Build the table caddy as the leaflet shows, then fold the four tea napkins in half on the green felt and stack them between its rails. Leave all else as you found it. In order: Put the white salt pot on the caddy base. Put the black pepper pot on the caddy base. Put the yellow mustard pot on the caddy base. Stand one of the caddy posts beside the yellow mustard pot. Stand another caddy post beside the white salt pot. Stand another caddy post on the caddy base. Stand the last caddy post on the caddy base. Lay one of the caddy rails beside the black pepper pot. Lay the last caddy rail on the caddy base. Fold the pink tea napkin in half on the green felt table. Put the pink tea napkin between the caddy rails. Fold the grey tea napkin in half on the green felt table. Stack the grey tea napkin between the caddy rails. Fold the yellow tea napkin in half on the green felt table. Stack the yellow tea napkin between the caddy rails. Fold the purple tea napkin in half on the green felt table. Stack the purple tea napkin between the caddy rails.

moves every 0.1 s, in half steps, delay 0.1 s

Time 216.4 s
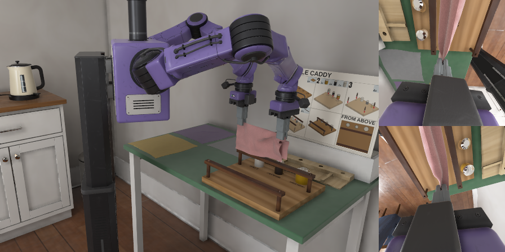C517 R580590507500600500582500557002e536505441 L552590547500600500418500443002e510498611

R548514493500478500500 L523514477498480500500
R536520496 L517520483498486500500
R526526499 L513526489
R516530501500498498500 L510532495e512524491
R510534503 L506536502e512524495
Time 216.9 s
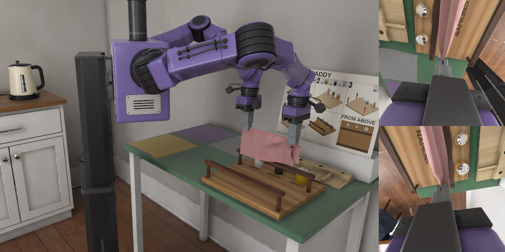C517 R589594506499600500575500566002e539509445 L556594543499600500425499434002e513501605

R506536506 L506536504e510524499
R506536506 L506536506e508520498
R506534506 L506534508e508520498
R508530508 L508532508e506520500
R508526508 L508526508e506518500
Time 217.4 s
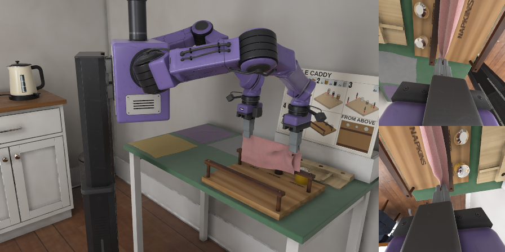C517 R591601507500600500575500566002e541513447 L558602544500600500425499434002e515506604

R508522508 L506522508e504514502
R506516506 L504516506e504510500
R504512504 L504510506e504508498
Le502506500
L502502502
